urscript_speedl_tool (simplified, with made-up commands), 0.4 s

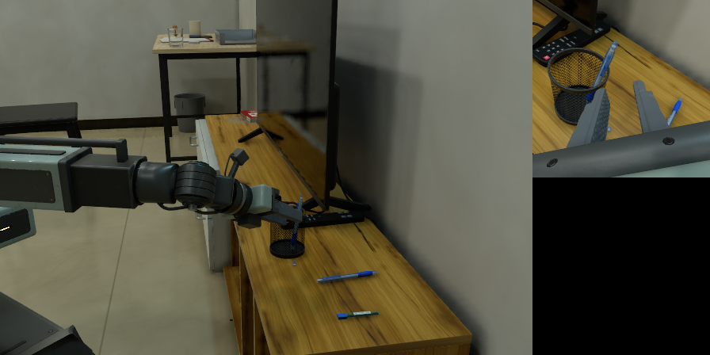R 45 432 975, 66 49 57, 75 -40 -53, 30. Camera 551, 0 33 94, 100 0 0

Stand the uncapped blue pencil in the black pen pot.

speedl(in_tool([-0.049, 0.022, 0.023, 0.04, -0.23, -1.22]), a=5)
rq_move(185)
